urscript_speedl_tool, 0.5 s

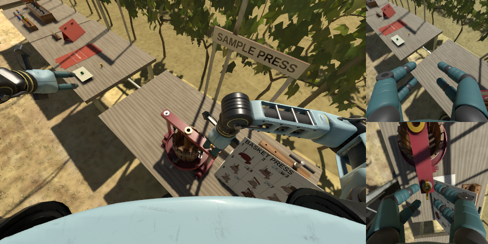R 125 485 189, 0 100 0, 78 0 63, 26, tips 19 -21 131, 19 20 131, -19 21 131, -19 -20 131. L -420 345 382, -4 64 76, 100 0 5, 40, tips 19 28 131, 19 -28 131, -19 -28 131, -19 28 131. Base. Camera 825, 0 86 52, 100 0 0

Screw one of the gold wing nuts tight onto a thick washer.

speedl(in_tool([0.001, 0.000, 0.042, 0.00, 0.00, 0.00]), a=5) # right
rq_move(217) # right
set_thumb([0.000, 0.010, 0.000]) # right
set_index([0.000, -0.009, 0.000]) # right
set_middle([0.000, -0.011, 0.001]) # right
set_ring([0.000, 0.011, 0.000]) # right
speedl(in_tool([0.000, 0.000, 0.000, 0.00, 0.00, 0.00]), a=5) # left
rq_move(164) # left
set_thumb([0.000, 0.000, 0.000]) # left
set_index([0.000, 0.000, 0.000]) # left
set_middle([0.000, 0.000, 0.000]) # left
set_ring([0.000, 0.000, 0.000]) # left
set_base([0.000, 0.000, 0.000])
